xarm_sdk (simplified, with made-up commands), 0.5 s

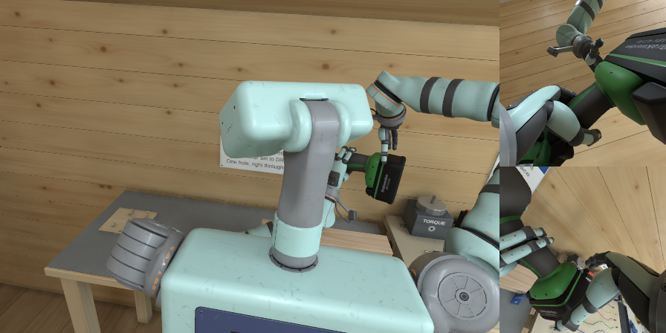R 483 -232 469, -8 -19 -98, 93 -37 0, 81, tips 13 -15 100, 18 96 100, 4 97 101. L 537 -155 427, 84 -49 22, 15 -18 -97, 36, tips 15 -11 103, 18 -63 105, 3 -55 103. Base. Camera -323 19 776, 89 12 -43, 16 -99 5
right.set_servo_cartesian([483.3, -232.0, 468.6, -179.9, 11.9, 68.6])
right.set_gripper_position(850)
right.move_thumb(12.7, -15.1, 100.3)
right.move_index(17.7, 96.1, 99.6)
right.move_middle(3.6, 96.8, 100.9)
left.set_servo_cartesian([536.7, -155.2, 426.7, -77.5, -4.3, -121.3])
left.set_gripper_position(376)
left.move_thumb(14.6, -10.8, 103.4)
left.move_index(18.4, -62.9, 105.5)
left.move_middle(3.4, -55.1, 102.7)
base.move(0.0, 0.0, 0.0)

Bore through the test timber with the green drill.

right.set_servo_cartesian([478.7, -237.9, 439.2, -180.0, 12.3, 68.6])
right.move_thumb(12.7, -12.7, 102.5)
right.move_index(17.6, 96.8, 100.3)
right.move_middle(3.6, 90.9, 105.1)
left.set_servo_cartesian([536.7, -156.4, 429.0, -78.8, -4.0, -121.2])
left.set_gripper_position(217)
left.move_thumb(17.4, -52.0, 91.6)
left.move_index(17.4, -44.5, 102.1)
left.move_middle(4.2, -45.7, 99.2)
base.move(0.0, -0.1, 0.0)
